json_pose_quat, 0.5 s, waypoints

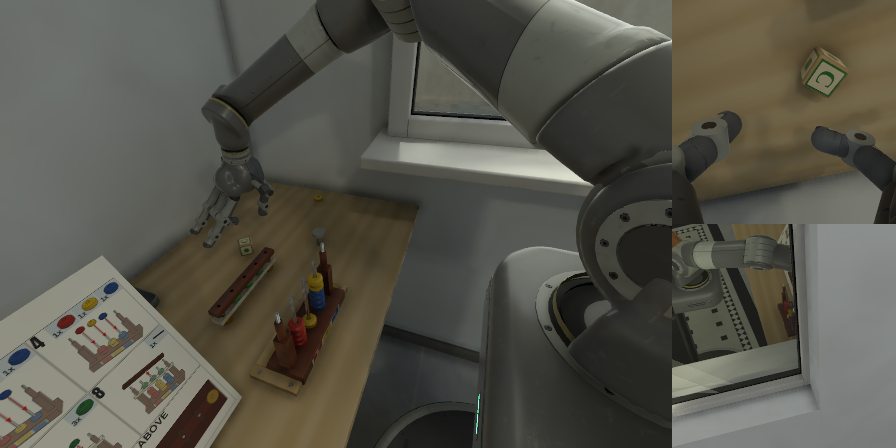R 718 -252 74, 16 -4 -99, 33 94 1, 60, tips 0 -51 176, 30 121 161, 0 33 160, -30 121 160. Base. Camera 216 230 511, 36 -72 -59, -91 -42 -5
{"arm": {"position": [0.718, -0.252, 0.074], "rotation": [0.082, 0.167, 0.982, -0.009], "gripper": 0.060, "thumb": [0.000, -0.051, 0.176], "index": [0.030, 0.121, 0.161], "middle": [0.000, 0.033, 0.160], "ring": [-0.030, 0.121, 0.160]}, "base": [0.000, 0.000, 0.000]}

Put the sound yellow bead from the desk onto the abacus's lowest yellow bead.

{"arm": {"position": [0.681, -0.375, 0.068], "rotation": [0.088, 0.350, 0.932, -0.029], "gripper": 0.043, "thumb": [0.000, -0.039, 0.164], "index": [0.030, 0.124, 0.158], "middle": [0.000, 0.029, 0.159], "ring": [-0.030, 0.124, 0.157]}}
